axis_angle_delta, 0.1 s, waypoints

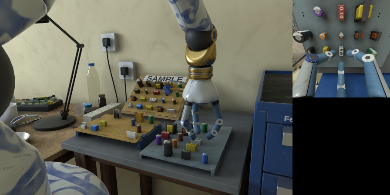R 532 -90 34, 0 0 -100, 87 -49 0, 31, tips 0 -24 146, 21 12 147, -20 12 146. Base. Camera -13 -245 277, 84 49 -24, 49 -87 -5

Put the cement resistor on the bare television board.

position: 0.0 0.0 -1.6; rotation: 0.48 -0.03 0.88 0.6; gripper: 2.0; thumb: 0.0 0.5 0.0; index: -0.5 -0.3 -0.1; middle: 0.5 -0.3 0.0
base: 0.0 0.0 0.0
